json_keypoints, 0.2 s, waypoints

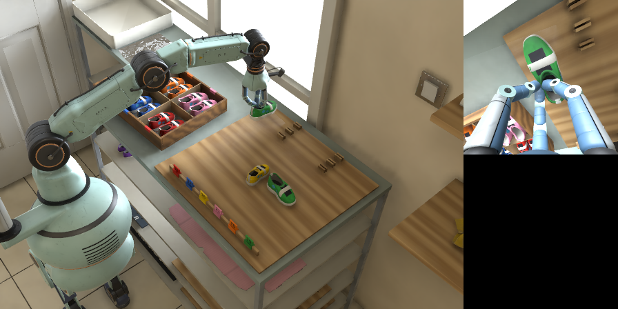R -198 -687 920, 0 -6 -100, -58 82 -5, 2, tips 0 -9 146, 9 5 147, -6 2 146. Base. Camera -1265 309 2144, 54 -45 -71, -63 -77 1
{"arm": {"points": [-197.8, -679.7, 1039.4, -191.7, -696.2, 920.2, -204.1, -678.7, 919.1], "thumb": [0.0, -9.2, 145.7], "index": [9.4, 5.1, 146.5], "middle": [-6.2, 1.6, 145.5]}, "base": [0.0, 0.0, 0.000]}

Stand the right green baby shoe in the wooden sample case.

{"arm": {"points": [-199.1, -679.4, 1048.2, -193.1, -695.1, 929.0, -204.6, -678.8, 927.9], "thumb": [0.0, -1.4, 141.6], "index": [-3.0, -2.2, 139.0], "middle": [4.5, -2.9, 138.9]}, "base": [-0.1, 0.0, 0.000]}
